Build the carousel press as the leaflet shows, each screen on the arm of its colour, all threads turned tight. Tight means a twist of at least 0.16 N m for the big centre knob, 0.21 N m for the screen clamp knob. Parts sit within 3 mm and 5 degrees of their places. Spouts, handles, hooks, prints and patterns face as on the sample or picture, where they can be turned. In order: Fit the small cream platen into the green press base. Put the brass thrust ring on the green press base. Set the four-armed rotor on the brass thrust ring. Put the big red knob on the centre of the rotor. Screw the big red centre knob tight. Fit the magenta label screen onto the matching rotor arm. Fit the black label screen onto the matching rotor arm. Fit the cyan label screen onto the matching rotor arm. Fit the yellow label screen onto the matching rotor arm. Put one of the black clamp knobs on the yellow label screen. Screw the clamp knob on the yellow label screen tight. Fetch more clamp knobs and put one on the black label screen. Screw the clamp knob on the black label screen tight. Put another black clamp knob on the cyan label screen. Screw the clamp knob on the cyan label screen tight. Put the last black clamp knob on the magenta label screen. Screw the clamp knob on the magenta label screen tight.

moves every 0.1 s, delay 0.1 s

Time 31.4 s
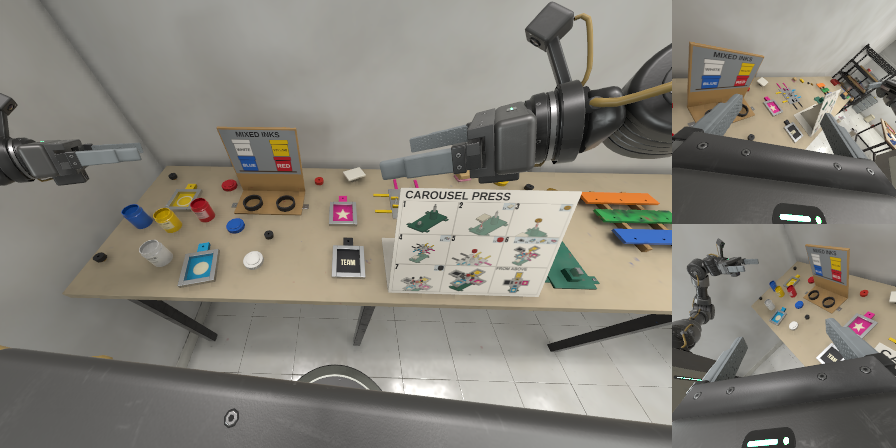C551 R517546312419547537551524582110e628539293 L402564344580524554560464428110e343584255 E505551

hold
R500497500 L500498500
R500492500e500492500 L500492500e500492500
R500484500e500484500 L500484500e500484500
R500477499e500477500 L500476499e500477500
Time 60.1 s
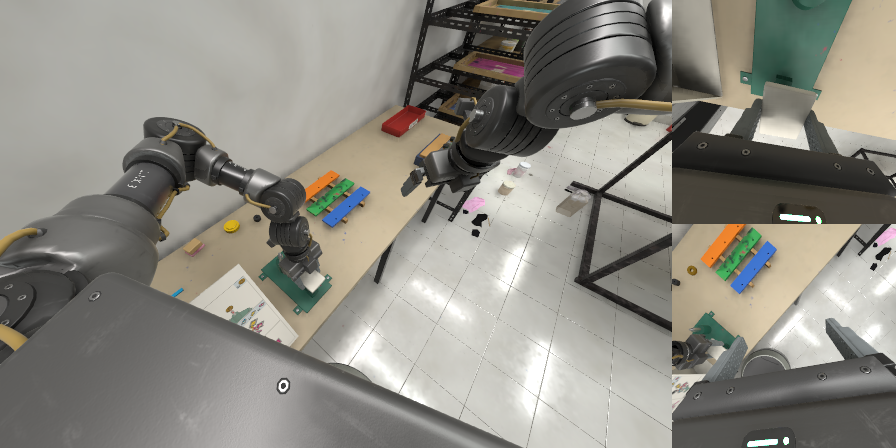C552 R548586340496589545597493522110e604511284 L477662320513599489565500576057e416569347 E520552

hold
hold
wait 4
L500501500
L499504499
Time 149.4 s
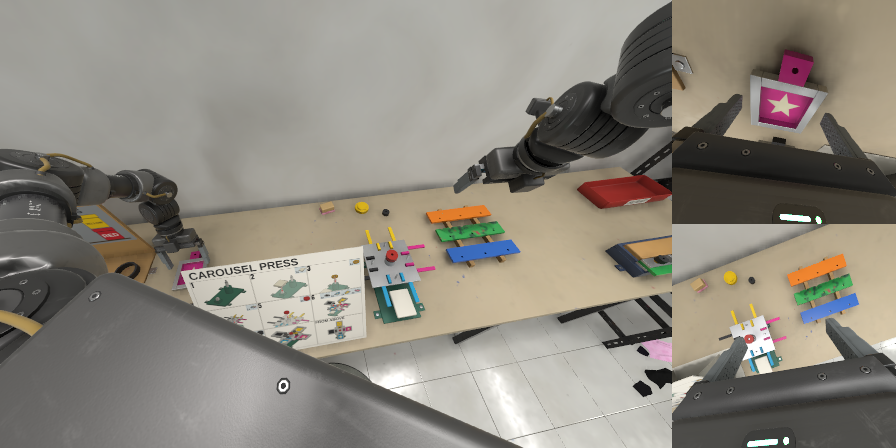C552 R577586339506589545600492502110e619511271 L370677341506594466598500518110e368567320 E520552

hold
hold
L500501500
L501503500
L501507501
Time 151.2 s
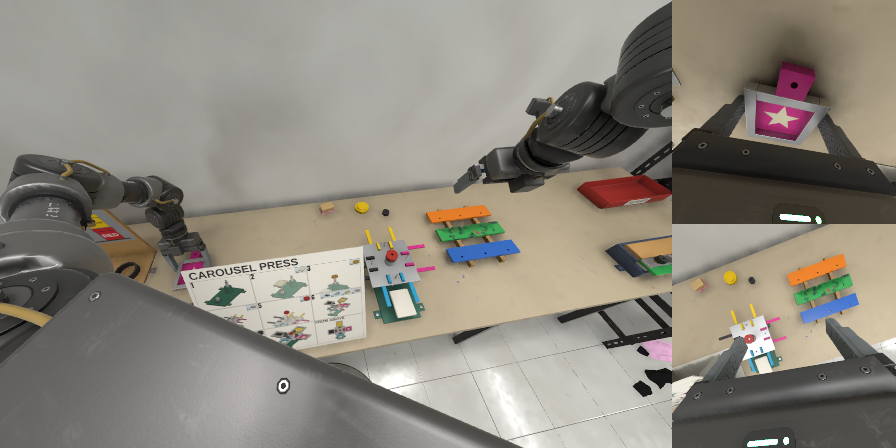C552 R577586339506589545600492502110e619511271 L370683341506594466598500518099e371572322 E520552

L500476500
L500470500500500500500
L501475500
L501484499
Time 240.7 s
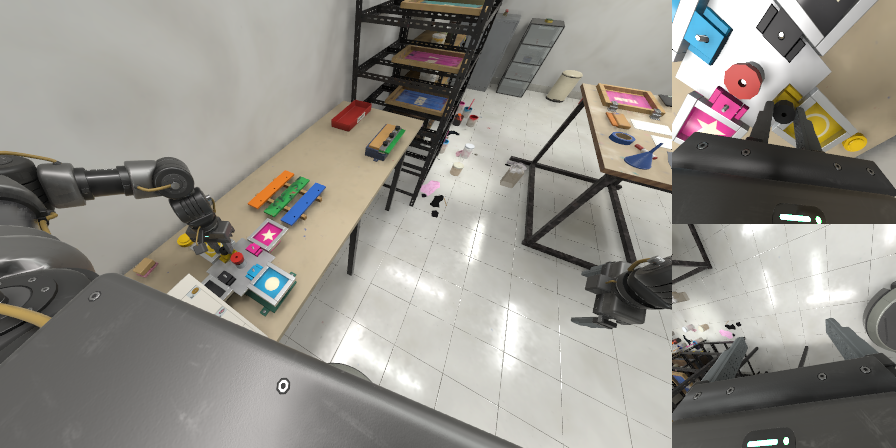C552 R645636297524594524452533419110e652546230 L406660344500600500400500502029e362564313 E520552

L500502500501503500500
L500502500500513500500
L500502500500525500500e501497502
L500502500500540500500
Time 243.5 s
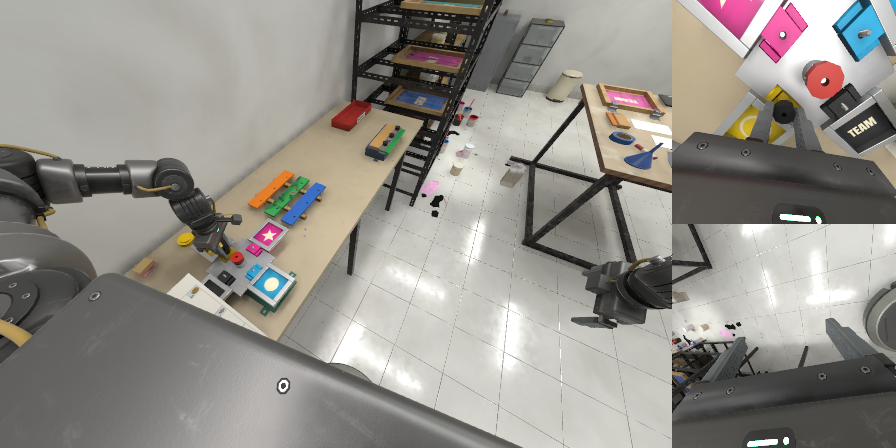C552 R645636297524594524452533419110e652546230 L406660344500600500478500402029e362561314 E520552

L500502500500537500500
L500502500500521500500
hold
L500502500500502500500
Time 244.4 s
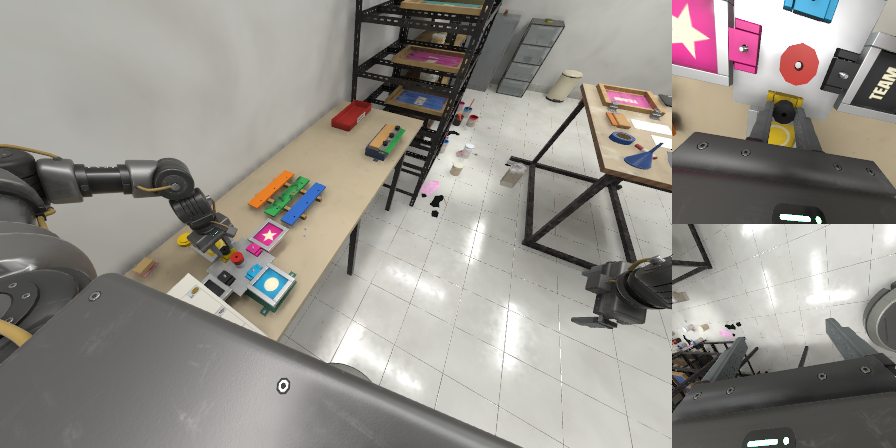C552 R645636297524594524452533419110e652546230 L406660344500600500451500413030e362561315 E520552

L500500500501451500500
L500500500500445500500
L501500500500445500500
L501500500500445500500
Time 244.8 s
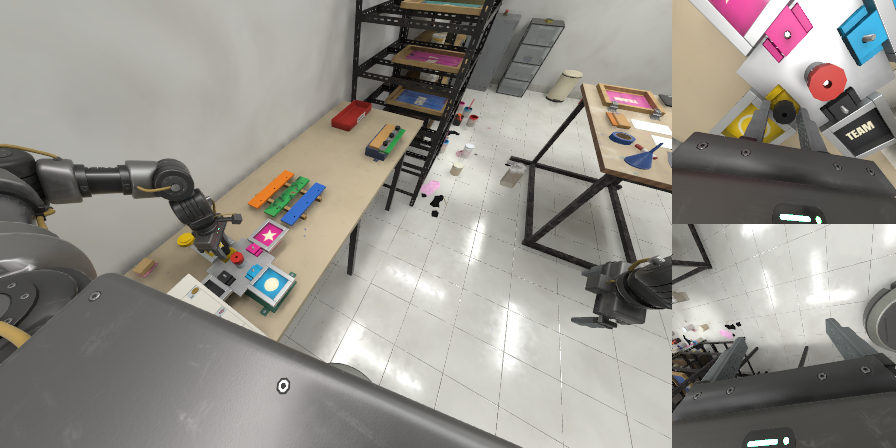C552 R645636297524594524452533419110e652546230 L406661344500600500522500402038e363561314 E520552

L500500500500444500500
L500500500500444500500
L500500499500444500500e500500500
L500500499500445500500
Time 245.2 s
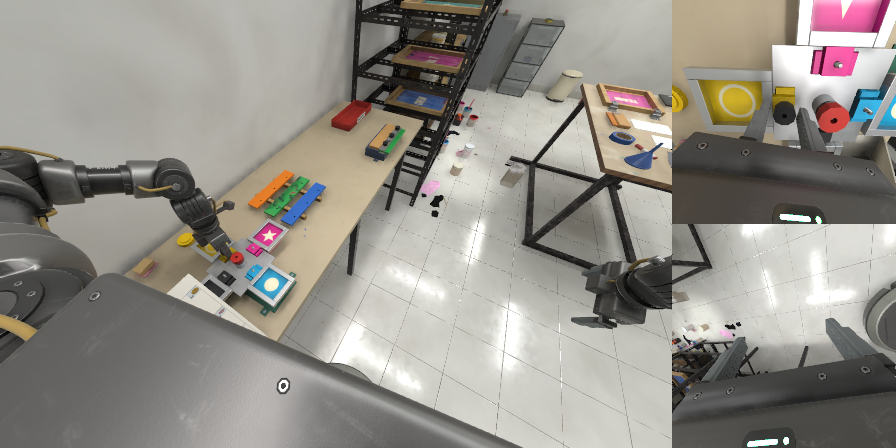C552 R645636297524594524452533419110e652546229 L406661344500600500579500439038e362562314 E520552

L500500500500445500500
L500500500500445500500
L500500500500444500500
L500500500500445500500e500497501
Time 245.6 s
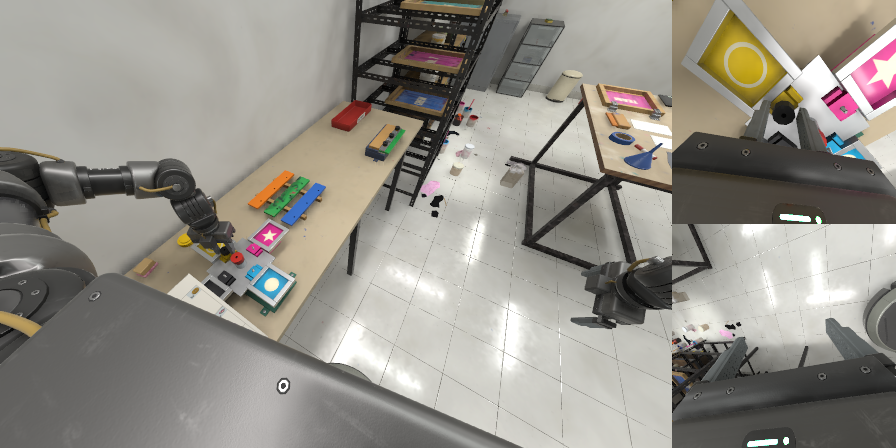C552 R645636297524594524452533419110e652546230 L406661344500600500599500512038e362563314 E520552

L500500500500445500500
L501500500500445500500
L500500499500444500500
L500500500500444500500
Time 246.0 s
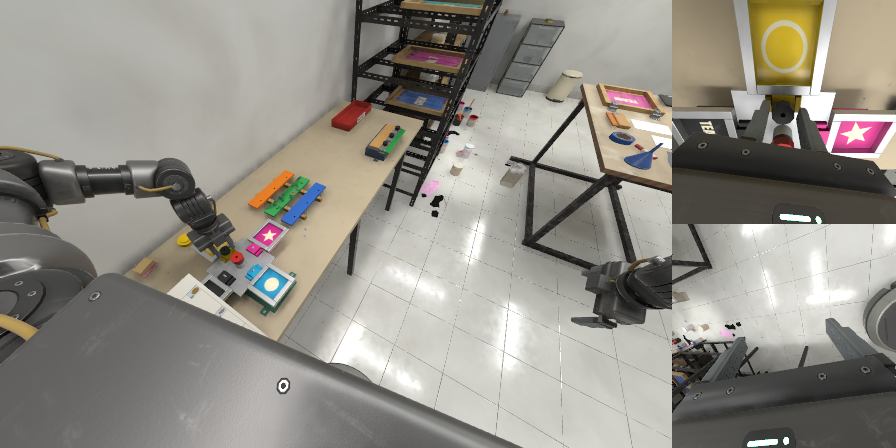C552 R645636297524594524452533419110e652546229 L406661344500600499555500584038e362562314 E520552

L500500500500444500500
L500500500500445500500
L500500499500445500500
L500500500500445500500
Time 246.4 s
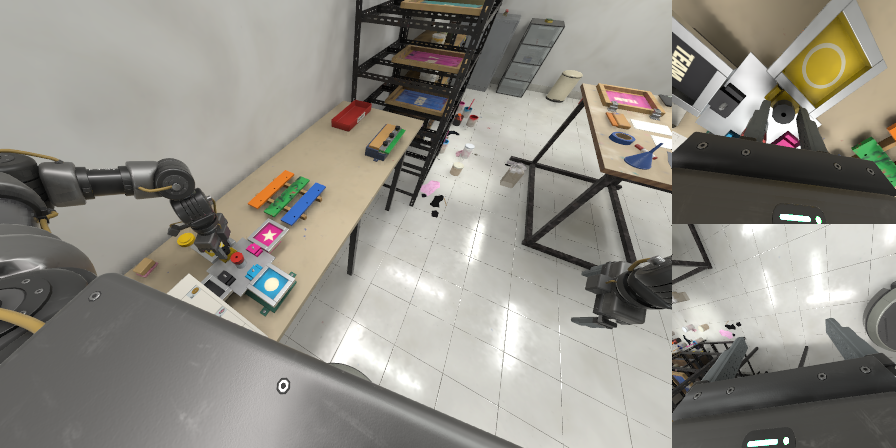C552 R645636297524594524452533419110e652546229 L406661344500600500479500598038e362563313 E520552

L500500500500445500500e501500501
L500500500500444500500
L500500500500446500500
L500500499500454500500
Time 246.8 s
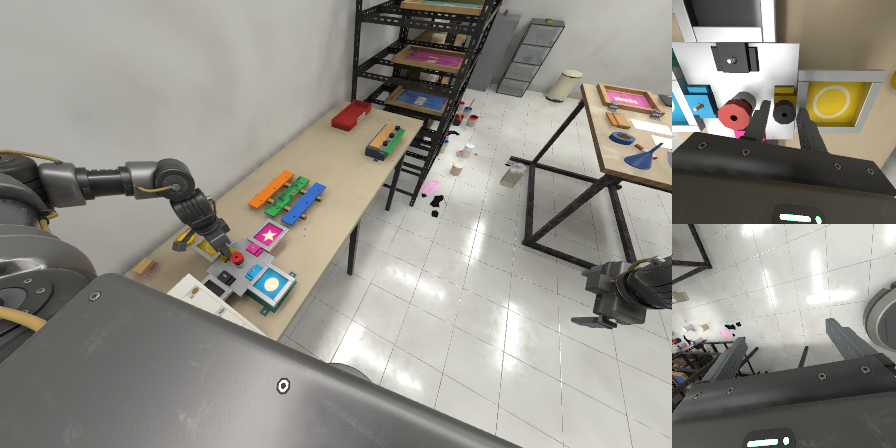C552 R645636297524594524452533419110e652546229 L406661344500600500416500555038e362564313 E520552

L500500500500465500462
L500500500500481500500
L500500500500492500500
hold
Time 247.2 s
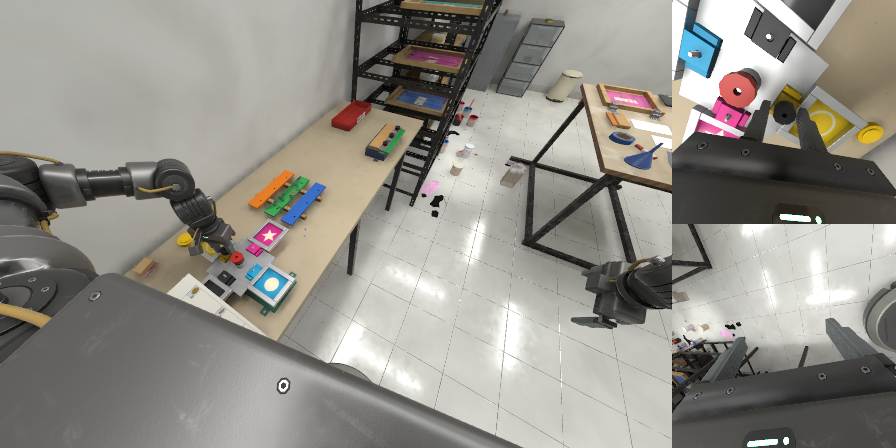C552 R645636297524594524452533419110e652546229 L406661344500600500401500516029e362564313 E520552

hold
hold
L501500500500503500500
L501500500500513500500
L500500500500526499500
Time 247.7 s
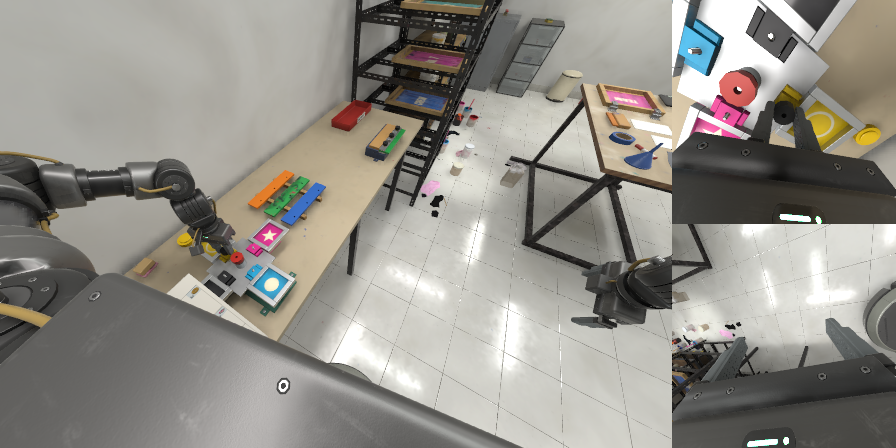C552 R645636297524594524452533419110e652546229 L406661344500600500401500517027e362564313 E520552

L500500499500541500500e500495501
L500500499500551500500
L500500499500557500500
L500500499499559500500
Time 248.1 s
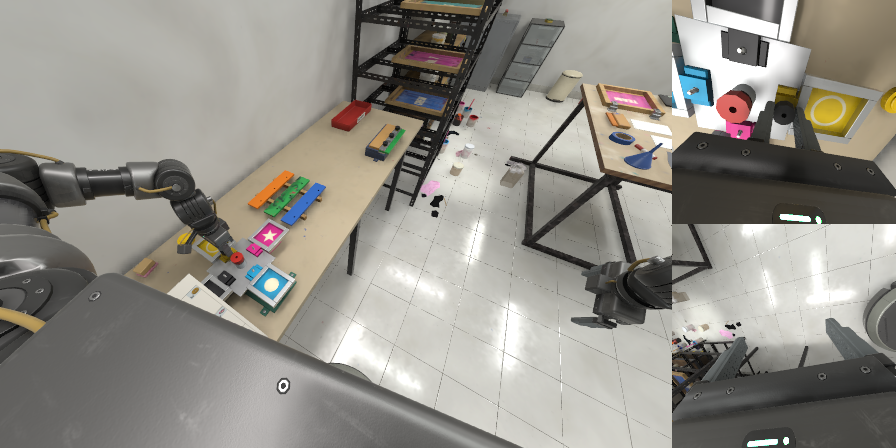C552 R645636297524594524452533419110e652546229 L406661344500600500422500563027e362563314 E520552

L500500499500559500500
L500500499500558500500
L500500499499558500500
L500500500500558500500
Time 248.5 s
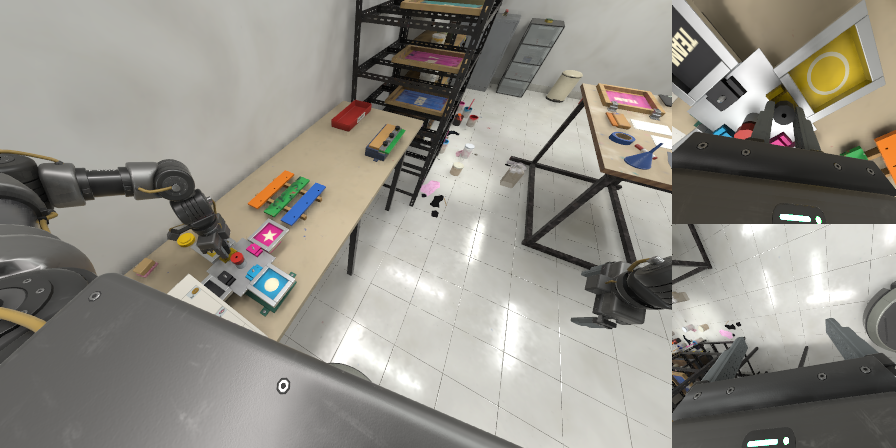C552 R645636297524594524452533419110e652546229 L406661344500600500503500600027e362563313 E520552

L500500500500559500500e500497501
L500500499500559500500
L500500499500559501500
L500500499500559501500
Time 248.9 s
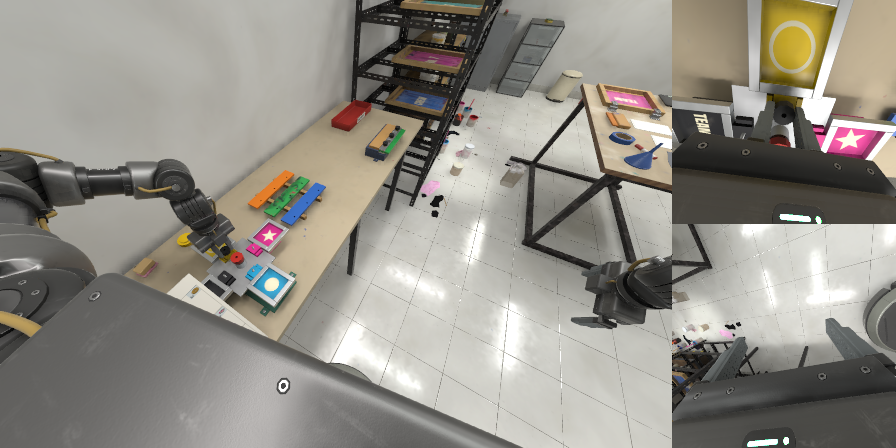C552 R645636297524594524452533419110e652546229 L406661344500600500576500565027e362562314 E520552

L500500500500558500500
L500500499500558500500e501498501
L500500499500559501500
L500500500500558501500
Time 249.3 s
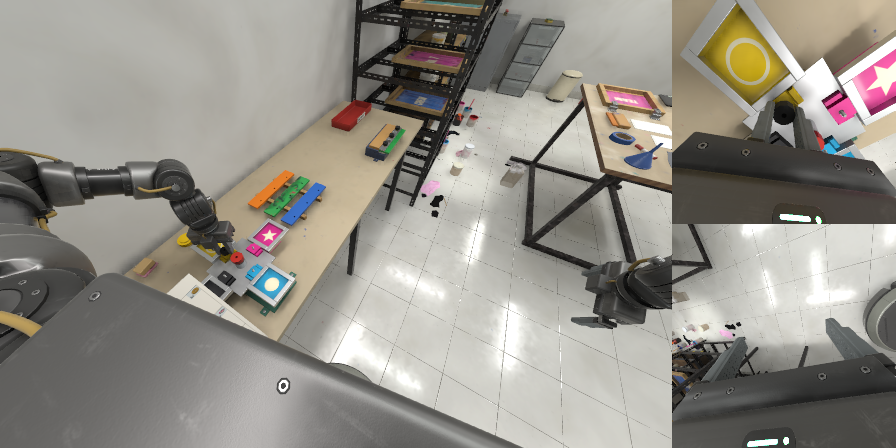C552 R645636297524594524452533419110e652546230 L406661344500600500599500489027e362562314 E520552

L500500500500558500500
L500500500500558500500
L500500499501559500500e500498500
L500500499501559500500
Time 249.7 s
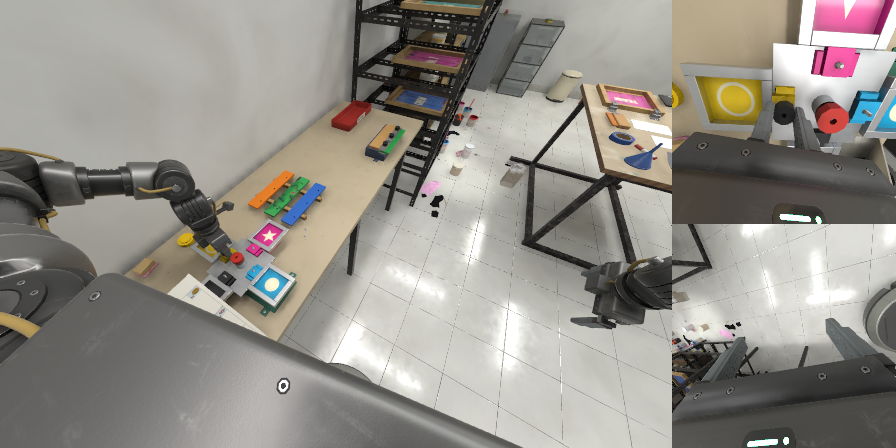C552 R645637297524594524452533419110e652546229 L406661344500600500568500427027e362562314 E520552

L500500499500559500500
L500501499500556500500
L500500499500548500500
L500500499501537500500e500498500
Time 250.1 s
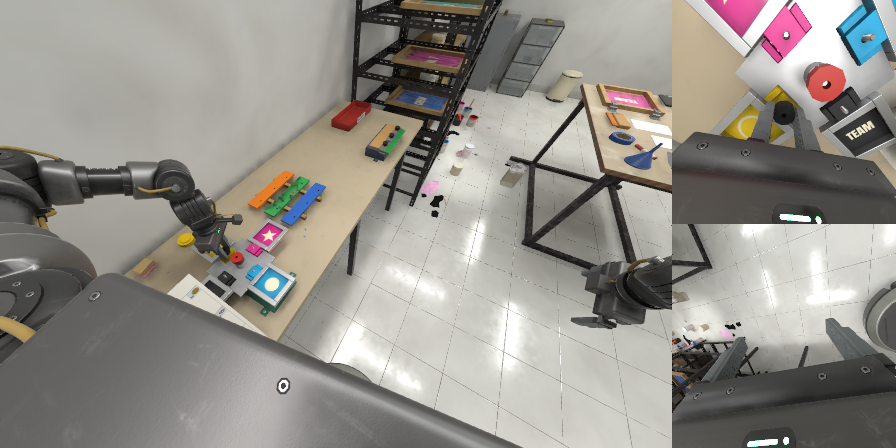C552 R645636297524594524452533419110e652546229 L406661343500600500485500401027e362562314 E520552

L500500499500521500500
hold
hold
hold
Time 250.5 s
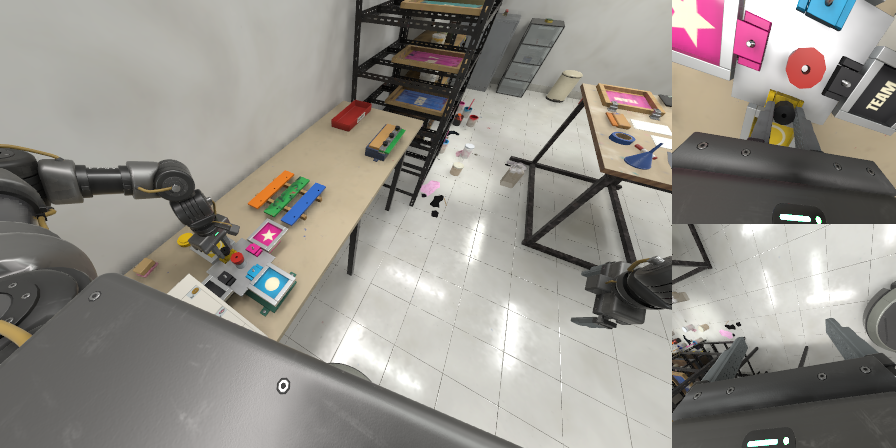C552 R645636297524594524452533419110e652546229 L406661343500600500460500408027e363561314 E520552

L500500500501488500511
L500500500501475500500
L500501500500460500500
L500500500500450500500
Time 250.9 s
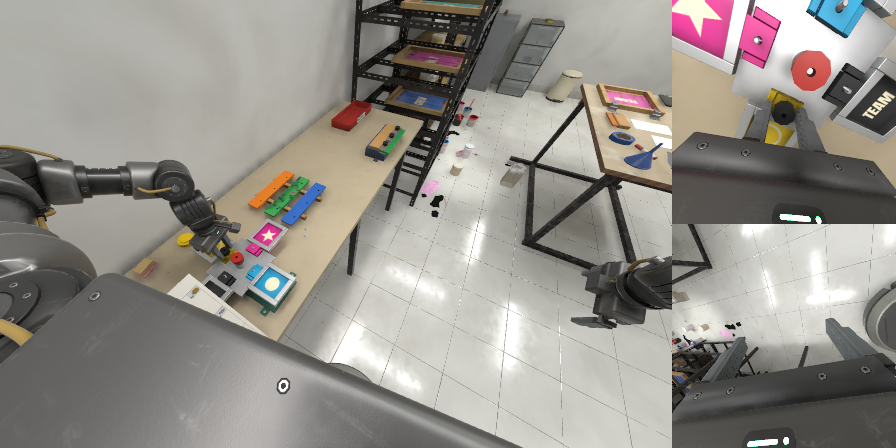C552 R645636297524594524452533419110e652546230 L406661343500600500482500402038e362562314 E520552

L500500501500445500500
L500500500500444500500e500497501
L500500500501444500500
L500499500501444500500
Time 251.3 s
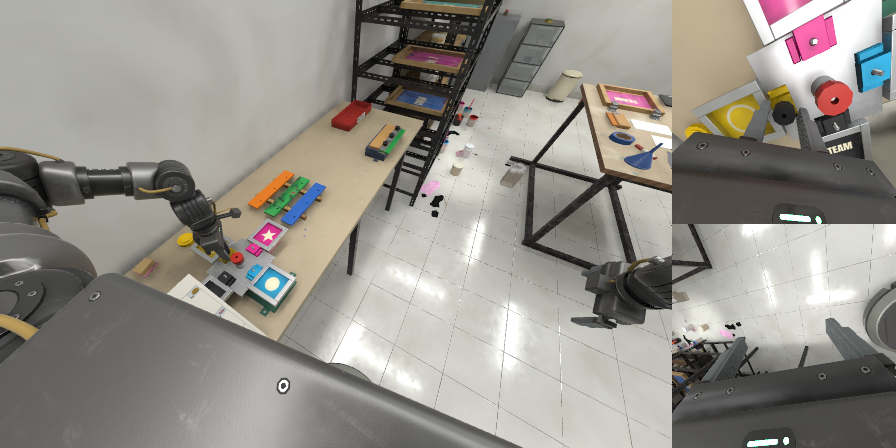C552 R645636297524594524452533419110e652546229 L406661343500600500555500416038e363561314 E520552

L500500499500443500500
L500500500500444500500
L500500500500443500500
L500500500500443500500
